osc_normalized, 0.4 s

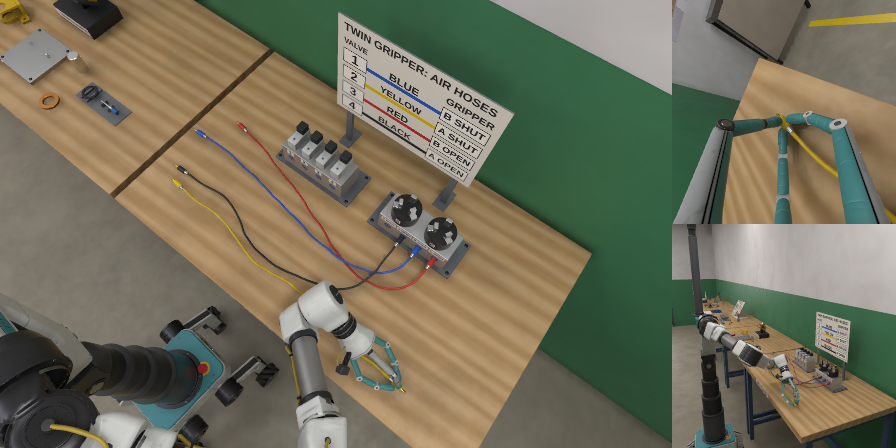R 447 -547 910, 0 -79 -61, 1 61 -79, 10, tips 0 -9 198, 11 3 199, -12 5 199. Camera 319 -464 1998, 29 25 -92, 67 -74 1

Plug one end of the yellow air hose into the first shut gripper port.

[0.000, 0.005, 0.031, 0.000, 0.000, 0.000, 1.00, 0.000, 0.000, 0.000, 0.000, 0.000, 0.000, 0.000, 0.000, 0.000]
